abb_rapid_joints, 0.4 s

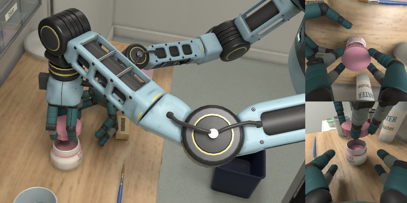R joints 33 4 -40 71 -105 40 -146, 572 123 55, 35 87 -34, 93 -38 0, 85, tips 19 -50 131, 19 51 131, -19 50 131, -19 -51 131. L joints 66 19 -48 62 -127 106 125, 595 178 112, 0 0 -100, -10 99 0, 46, tips 19 31 131, 19 -31 131, -19 -31 131, -19 32 131. Torso joints 816. Camera 422 755 691, 0 -77 -64, -99 -11 13
T_ROB_R: MoveAbsJ [32.8,4.3,-40.2,70.7,-105.2,39.8,-146.2], vmax, fine, tool0;
T_ROB_R: g_MoveTo 84.5;
T_ROB_R: Set_thumb [19.0,-50.2,131.1];
T_ROB_R: Set_index [18.6,50.5,131.1];
T_ROB_R: Set_middle [-18.6,50.4,130.7];
T_ROB_R: Set_ring [-18.6,-50.5,131.3];
T_ROB_L: MoveAbsJ [66.4,18.8,-48.1,62.5,-127.1,106.0,125.5], vmax, fine, tool0;
T_ROB_L: g_MoveTo 46.4;
T_ROB_L: Set_thumb [18.7,31.3,130.6];
T_ROB_L: Set_index [18.6,-31.3,130.8];
T_ROB_L: Set_middle [-18.6,-31.4,130.9];
T_ROB_L: Set_ring [-18.6,31.8,130.8];
Set_torso [815.6];

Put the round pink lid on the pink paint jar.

T_ROB_R: MoveAbsJ [37.0,-6.0,-38.0,52.3,-96.7,36.3,-162.5], vmax, fine, tool0;
T_ROB_R: g_MoveTo 54.7;
T_ROB_R: Set_thumb [19.0,-33.0,130.7];
T_ROB_R: Set_index [18.6,24.2,129.7];
T_ROB_R: Set_middle [-18.6,23.4,129.4];
T_ROB_R: Set_ring [-18.6,-24.6,129.9];
T_ROB_L: MoveAbsJ [66.3,18.7,-48.1,62.8,-127.0,106.3,125.8], vmax, fine, tool0;
T_ROB_L: g_MoveTo 31.6;
T_ROB_L: Set_thumb [18.8,24.9,129.7];
T_ROB_L: Set_index [18.6,-21.3,128.8];
T_ROB_L: Set_middle [-18.6,-20.4,128.9];
T_ROB_L: Set_ring [-18.6,20.5,128.8];
